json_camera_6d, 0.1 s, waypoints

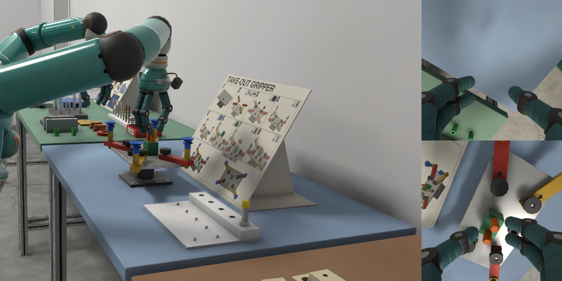R -142 -35 1340, -5 98 22, -57 15 -81, 33, tips 0 -25 145, 12 24 146, -12 25 146. L -363 -124 1678, -5 98 19, -56 13 -82, 41, tips 0 30 145, 12 -29 146, -12 -29 146. Base. Camera 1217, 5 -98 -19
{"right": {"position": [-0.142, -0.035, 1.340], "rotation": [0.821, 0.164, -0.548, -0.569, 0.149, -0.809], "gripper": 0.033, "thumb": [0.000, -0.025, 0.145], "index": [0.012, 0.024, 0.146], "middle": [-0.012, 0.025, 0.146]}, "left": {"position": [-0.363, -0.124, 1.678], "rotation": [0.824, 0.149, -0.547, -0.565, 0.128, -0.815], "gripper": 0.041, "thumb": [0.000, 0.030, 0.145], "index": [0.012, -0.029, 0.146], "middle": [-0.012, -0.029, 0.146]}, "base": [0.000, 0.000, 0.000]}

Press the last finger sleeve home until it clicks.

{"right": {"position": [-0.142, -0.039, 1.337], "rotation": [0.821, 0.151, -0.550, -0.570, 0.181, -0.801], "gripper": 0.034, "thumb": [0.000, -0.026, 0.145], "index": [0.012, 0.025, 0.146], "middle": [-0.012, 0.026, 0.146]}, "left": {"position": [-0.362, -0.124, 1.677], "rotation": [0.824, 0.149, -0.547, -0.565, 0.128, -0.815], "gripper": 0.041, "thumb": [0.000, 0.029, 0.146], "index": [0.012, -0.029, 0.146], "middle": [-0.012, -0.028, 0.147]}, "base": [0.001, 0.000, 0.000]}
